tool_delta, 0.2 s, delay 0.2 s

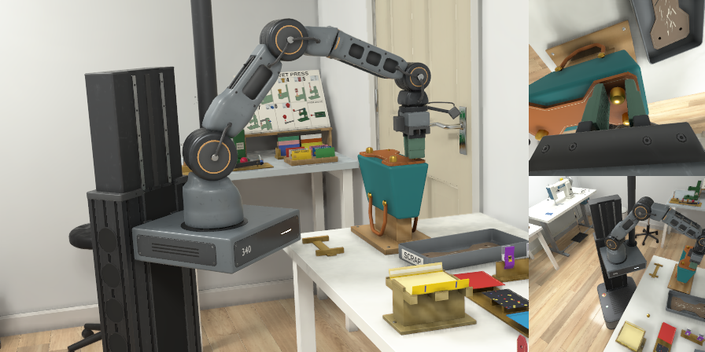R 356 302 1859, 1 100 0, 11 -1 -99, 24. Base. Camera 543, -1 18 98, 100 6 0

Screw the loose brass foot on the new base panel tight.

R499501500500500509476 B500500500
